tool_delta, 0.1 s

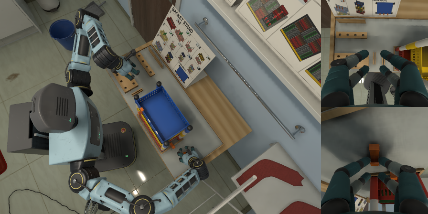R 183 1031 61, -15 90 42, -94 0 -35, 15, tips 19 -16 131, 19 15 131, -19 16 131, -19 -16 131. L -105 777 438, 38 89 25, 55 0 -83, 22, tips 18 19 131, 19 -19 131, -19 -19 131, -19 19 131. Base. Camera 1066, 4 95 31, 100 -4 0

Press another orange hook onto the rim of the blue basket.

R500500500500500500490t500505500i500494500m500494500r500505500 L500500500500500500501t500500500i500500500m500501500r500500500 B500500500
